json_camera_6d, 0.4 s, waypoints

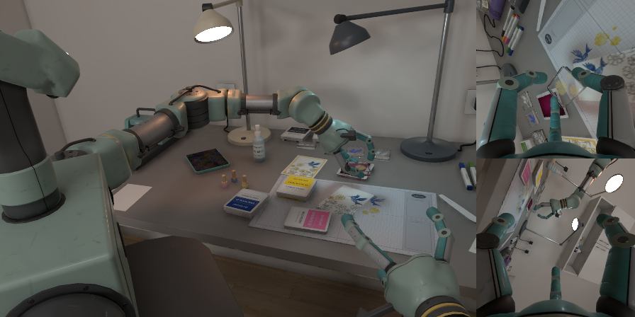R 240 127 592, -3 -42 91, -7 -91 -42, 137, tips 0 -77 146, 66 38 147, -66 39 146. L 334 12 998, 74 63 23, -41 70 -58, 51, tips 0 38 147, 20 -12 143, -34 -21 146. Camera 1309, -8 -90 -43
{"right": {"position": [0.240, 0.127, 0.592], "rotation": [-0.997, 0.074, -0.003, -0.066, -0.906, -0.417], "gripper": 0.137, "thumb": [0.000, -0.077, 0.146], "index": [0.066, 0.038, 0.147], "middle": [-0.066, 0.039, 0.146]}, "left": {"position": [0.334, 0.012, 0.998], "rotation": [0.532, -0.336, -0.778, -0.413, 0.698, -0.584], "gripper": 0.051, "thumb": [0.000, 0.038, 0.147], "index": [0.020, -0.012, 0.143], "middle": [-0.034, -0.021, 0.146]}}

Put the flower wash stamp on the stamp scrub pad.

{"right": {"position": [0.240, 0.127, 0.592], "rotation": [-0.997, 0.073, -0.002, -0.065, -0.907, -0.417], "gripper": 0.136, "thumb": [0.000, -0.077, 0.147], "index": [0.066, 0.038, 0.147], "middle": [-0.066, 0.038, 0.146]}, "left": {"position": [0.178, -0.024, 1.077], "rotation": [0.715, -0.429, -0.553, -0.121, 0.702, -0.701], "gripper": 0.036, "thumb": [0.000, 0.027, 0.144], "index": [0.020, -0.012, 0.143], "middle": [-0.023, -0.007, 0.142]}}
